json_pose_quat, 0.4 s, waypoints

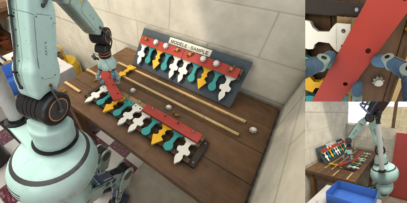R 311 91 78, 0 -1 -100, 90 -45 0, 56, tips 0 -42 147, 28 18 146, -27 18 146. Base. Camera -144 -540 676, 55 43 -71, 60 -80 -2
{"arm": {"position": [0.311, 0.091, 0.078], "rotation": [0.003, 0.850, 0.526, -0.001], "gripper": 0.056, "thumb": [0.000, -0.042, 0.147], "index": [0.028, 0.018, 0.146], "middle": [-0.027, 0.018, 0.146]}, "base": [0.000, 0.000, 0.000]}

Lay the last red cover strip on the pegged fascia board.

{"arm": {"position": [0.270, 0.006, 0.071], "rotation": [-0.001, 0.710, 0.704, 0.005], "gripper": 0.041, "thumb": [0.000, -0.035, 0.145], "index": [0.026, 0.014, 0.145], "middle": [-0.025, 0.012, 0.145]}}
